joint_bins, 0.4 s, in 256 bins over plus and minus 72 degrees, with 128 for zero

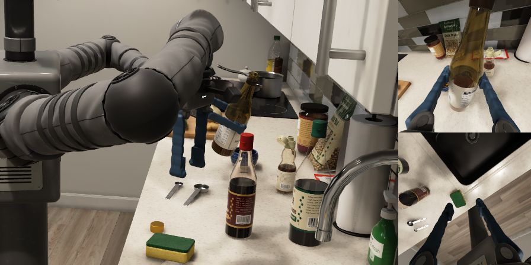R joints 127 61 -97 129 -102 121 -109, 346 -248 237, -1 0 -100, -68 -73 0, 60. L joints 101 59 -104 132 52 -92 -83, 606 258 191, 90 10 -42, -6 -94 -35, 70. Camera 100 -1273 601, 24 93 -27, 97 -23 6

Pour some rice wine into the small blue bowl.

128 128 128 128 128 128 128 123 118 109 131 124 115 125 150 124
